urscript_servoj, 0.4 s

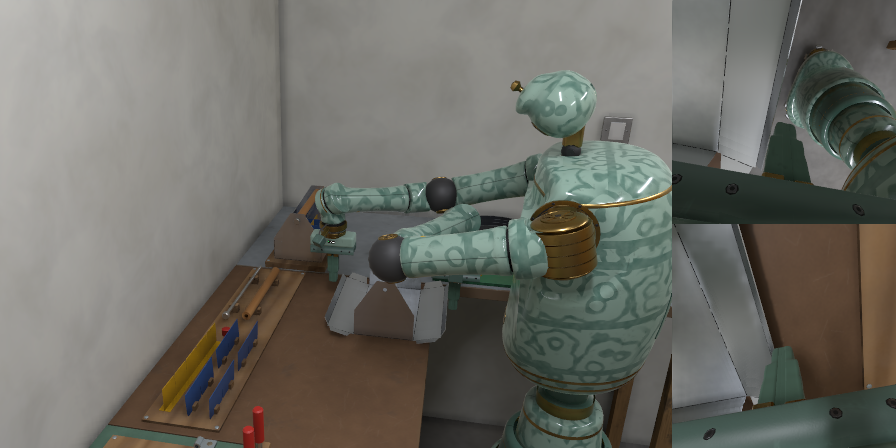R joints 75 7 -63 52 97 -117 -21, 597 -92 55, -1 0 -100, 99 15 -1, 0. L joints 82 2 -97 114 108 -109 67, 278 -52 56, 0 1 -100, -99 -16 0, 0. Torso joints 338. Base. Camera 98 1307 786, 31 -88 -37, -94 -34 1
servoj([1.3071, 0.1182, -1.0927, 0.9127, 1.6928, -2.0390, -0.3600]) # right
rq_move(255) # right
servoj([1.4342, 0.0312, -1.6998, 1.9872, 1.8894, -1.8949, 1.1703]) # left
rq_move(255) # left
set_torso([0.338])
set_base([0.000, 0.000, 0.0000])

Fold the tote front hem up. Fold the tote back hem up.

servoj([1.2655, -0.0125, -1.1260, 0.7632, 1.5583, -1.8793, -0.4351]) # right
servoj([1.3043, -0.0803, -1.7149, 1.7650, 1.7651, -1.8698, 1.0532]) # left
rq_move(254) # left
